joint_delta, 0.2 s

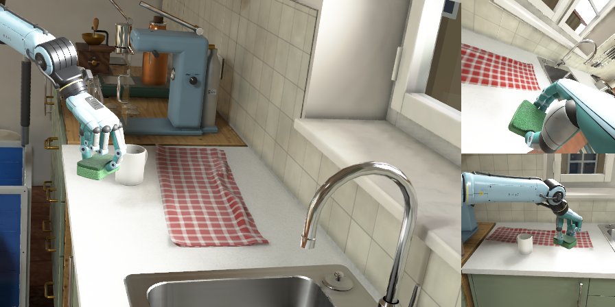R joints -34 10 6 82 14 46 -23, 806 444 145, 1 0 -100, 64 77 1, 49, tips 18 20 148, 28 87 149, 8 87 150, -12 48 77, -26 47 69. Camera 2249 284 711, -89 30 -34, 28 95 11

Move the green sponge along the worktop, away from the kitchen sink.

R469432513568526499458485t500504500i500498499m500497499r500500500l500500500
